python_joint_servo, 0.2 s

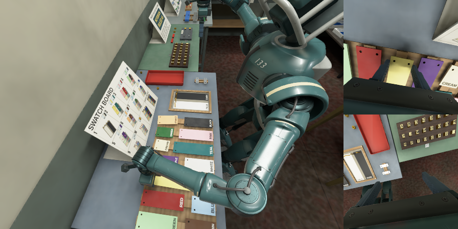R joints 124 80 -92 114 -71 116 -141, 333 -377 1088, 0 0 -100, -1 -100 0, 110. L joints 78 60 -88 81 -95 81 18, 499 404 826, -1 0 -100, -5 -100 0, 57. Torso joints 344. Base. Camera 361 584 1515, 12 -60 -79, -99 -13 -5
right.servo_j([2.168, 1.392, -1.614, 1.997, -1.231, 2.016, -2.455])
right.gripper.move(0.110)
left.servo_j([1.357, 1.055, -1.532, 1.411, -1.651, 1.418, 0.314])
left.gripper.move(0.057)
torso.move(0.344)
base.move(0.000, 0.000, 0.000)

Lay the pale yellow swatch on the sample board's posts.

left.servo_j([1.360, 1.057, -1.530, 1.413, -1.650, 1.422, 0.315])
left.gripper.move(0.046)
